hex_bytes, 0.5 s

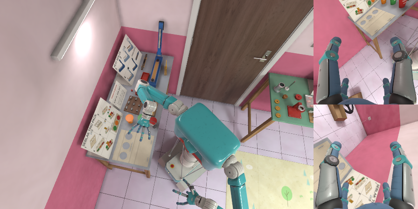R -109 1240 404, -34 55 -76, -92 -38 13, 126, tips 0 -73 123, 72 0 123, 0 72 123, -72 0 123. L 166 1350 65, -67 63 39, 31 -25 92, 126, tips 0 73 123, 73 0 123, 0 -73 123, -73 0 123. Base. Camera 1625, 1 89 46, 100 -1 0

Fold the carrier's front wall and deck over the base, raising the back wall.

7F08027F48008008000008008008008008008008008008008008008008087F8810800800800000800800800800800800800800800800800800781879537
